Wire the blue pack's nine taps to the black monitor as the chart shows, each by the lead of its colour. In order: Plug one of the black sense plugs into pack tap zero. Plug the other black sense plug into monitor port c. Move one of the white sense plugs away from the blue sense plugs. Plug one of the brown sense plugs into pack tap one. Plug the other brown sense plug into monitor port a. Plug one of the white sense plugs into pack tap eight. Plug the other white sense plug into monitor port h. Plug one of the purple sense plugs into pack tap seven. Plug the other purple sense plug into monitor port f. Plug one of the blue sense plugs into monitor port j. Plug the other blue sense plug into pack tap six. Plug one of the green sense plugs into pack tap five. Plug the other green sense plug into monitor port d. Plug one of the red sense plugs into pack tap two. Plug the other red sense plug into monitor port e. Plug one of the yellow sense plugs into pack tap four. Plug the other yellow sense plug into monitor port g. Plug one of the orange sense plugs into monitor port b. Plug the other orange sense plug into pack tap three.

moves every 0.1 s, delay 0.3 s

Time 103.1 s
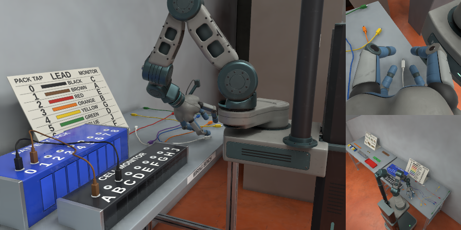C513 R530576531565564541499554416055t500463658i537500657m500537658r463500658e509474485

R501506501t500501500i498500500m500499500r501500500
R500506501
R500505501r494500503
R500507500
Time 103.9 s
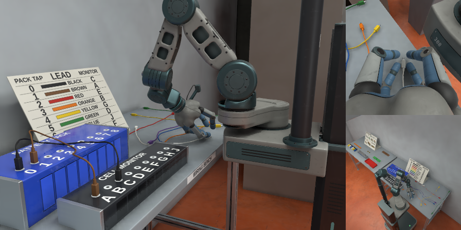C513 R531581532565564541499554416030t500475657i524500657m500524657r476500657e505477486

R500505500t500505500i496500500m500496500r504500500
Rt500505500i496500500m500502501r498500501
Rt500505500i496500500r497500501
Rt500505500i496500500
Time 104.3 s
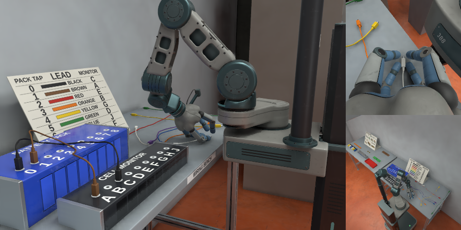C513 R531585532565564541499555416022t500479658i522500657m500520657r479500656e502479487

Rt500505500i495500500
Rt500505500i495500500
Rt500505500i495500500
Rt500506500i495500500
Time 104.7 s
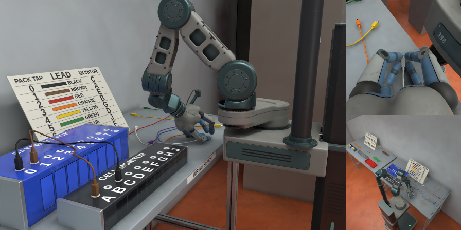C513 R531585532565564541499555416016t500484658i518500657m500519657r480500656e502479487

Rt500506500i495500500
Ri495500500
Ri493500499
Rt500505497i494500497m500498499r501500500
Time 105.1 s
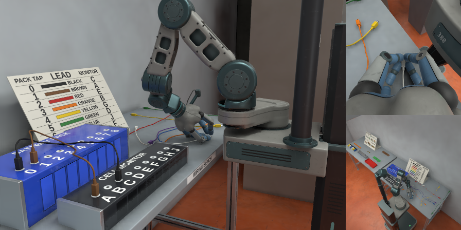C513 R531585532565564541499555416010t500490658i513500658m500519657r480500656e502479487

Rt500512493i484500490m500488494r512500495
Rt500520487i473500481m500476487r523500487
R500501500t500524483i466500474m500470480r530500481
R501498500t500523484m500471481
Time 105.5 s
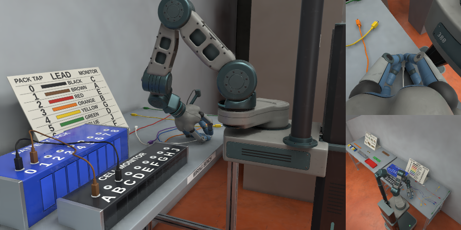C513 R531585532565564541499555416008t500492659i512500659m500519656r480500656e502479487

R501495500r528500482
R500490500
R500486500
R500484500
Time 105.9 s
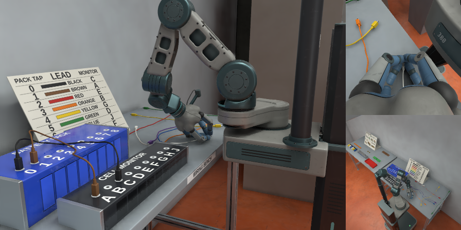C513 R531585532565564541499554416003t500494657i510500658m500517655r483500655e503479487

R500485500
R500491501
R500497500500500499500
R500500500
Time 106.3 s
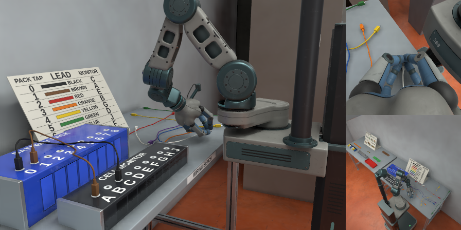C513 R531579531565564541499554416003t500494657i510500658m500517655r483500655e506475486

hold
R499500500
R496497498500500501500
R491493495
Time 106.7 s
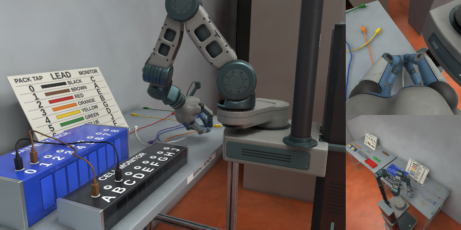C513 R531577531565564541500554416003t500494657i510500658m500517655r483500655e508474485

R482487489501500503500
R473482484501500505500
R466476481501500509500
R463471480501501512500
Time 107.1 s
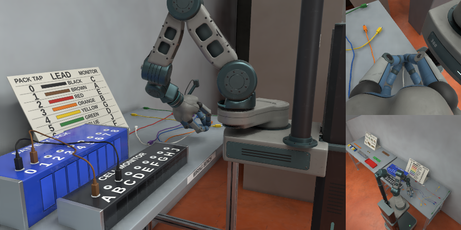C513 R528575530564565541499554416003t500494657i510500658m500517655r483500655e509473484

R461468482501501515500
R460465486502501517500
R461462491503501519500e527492491
R463460495502501520500e526493493
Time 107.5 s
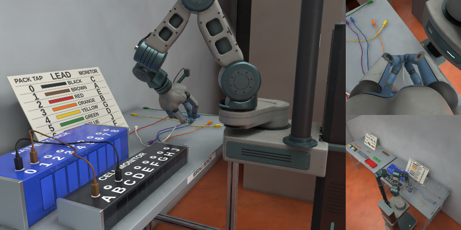C513 R513564522554573542490555417003t500494657i510500658m500517655r483500655e517468477

R465458498502501520500
R466457503503501520500
R468456508503502520500
R471456514502502520500
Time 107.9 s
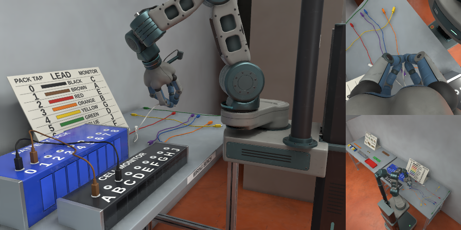C513 R496548518532584544474552419003t500494657i510500658m500517655r483500655e529464473

R474457521503501519500
R478457528503502518500
R481458533503502517500
R484460536503502516500
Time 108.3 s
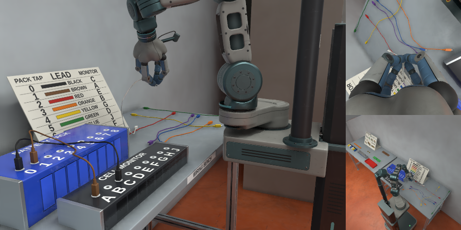C513 R482529522508588546458545421003t500494657i510500658m500517655r483500655e536462475

R487461538503503515500
R489461539503503515500
R492462541503503514500
R496463541503504514500
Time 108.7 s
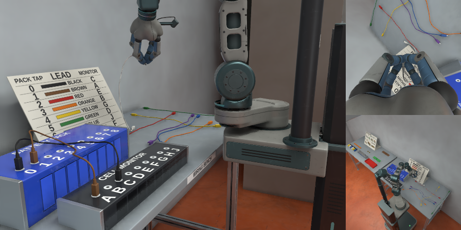C513 R474512536488586550445536425003t500494657i510500658m500517655r483500655e540461479

R501467538502505514500
R505474532501506513500
R505491517499508512500
R502510500497508511500e520503494
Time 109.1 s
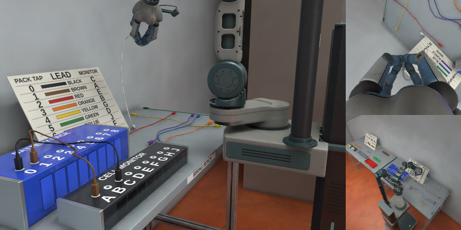C513 R471496553474580554435526429003t500494657i510500658m500517655r483500655e541461484

R497527483496507509500
R493537471494506507500
R490540464493504506500
R489538460493503506500
